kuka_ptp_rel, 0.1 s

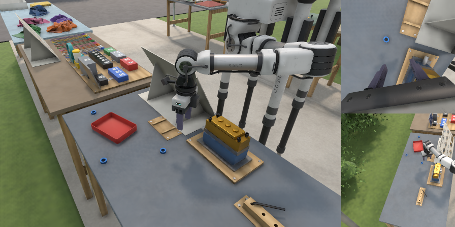R joints -78 100 88 124 80 85 16, 622 106 150, -1 -2 -100, -88 -48 1, 61. Torso joints 669. Base. Camera 1037 599 639, -48 -66 -58, -81 58 0

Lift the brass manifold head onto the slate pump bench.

PTP_REL {A1 -4.77, A2 -0.08, A3 -1.88, A4 1.80, A5 -0.66, A6 1.13, A7 7.45}
GRIP(74.8)
